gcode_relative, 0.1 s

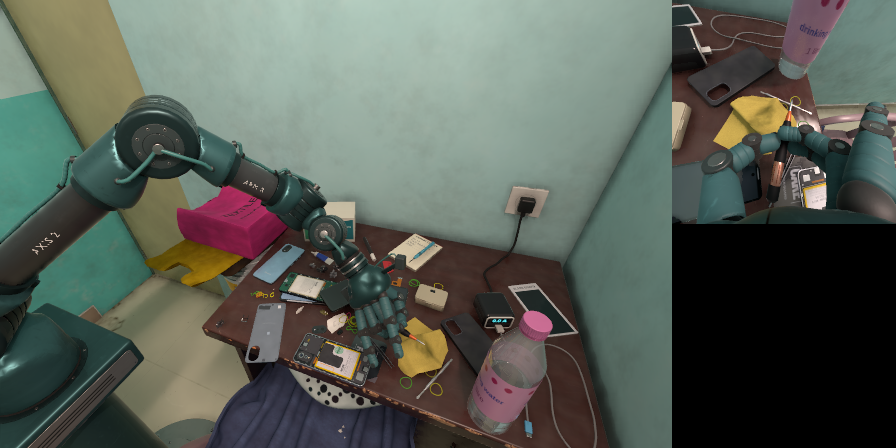R 358 -667 80, -25 -72 -64, -96 12 24, 2, tips 0 -14 129, 35 94 136, 12 1 129, -12 11 132, -35 87 140. Camera -33 -712 621, 74 34 -58, 38 -92 -5

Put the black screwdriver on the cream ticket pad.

G91 G1 X16.3 Y1.9 Z0.0 A-0.1 B0.1 C3.6 S0.0
M100 (thumb) 0.0 1.0 0.0
M100 (index) 0.0 -1.3 0.0
M100 (little) 0.0 -2.0 1.0
